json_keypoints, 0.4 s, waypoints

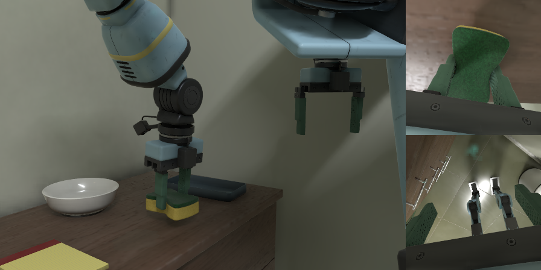R 430 31 186, -1 0 -100, 0 -100 0, 110. L 448 353 49, 8 6 -100, 57 -82 0, 46. Camera -284 439 290, 97 -20 -15, -20 -98 0
{"right": {"points": [431.9, 30.9, 305.6, 430.3, 96.0, 185.6, 430.4, -34.0, 185.5]}, "left": {"points": [439.0, 345.5, 168.6, 467.2, 325.6, 49.0, 429.5, 379.7, 49.3]}}

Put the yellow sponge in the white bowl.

{"right": {"points": [429.8, 30.6, 305.3, 429.8, 95.6, 185.3, 429.9, -34.4, 185.3]}, "left": {"points": [454.7, 373.1, 188.6, 482.3, 354.0, 69.0, 445.7, 406.5, 69.3]}}
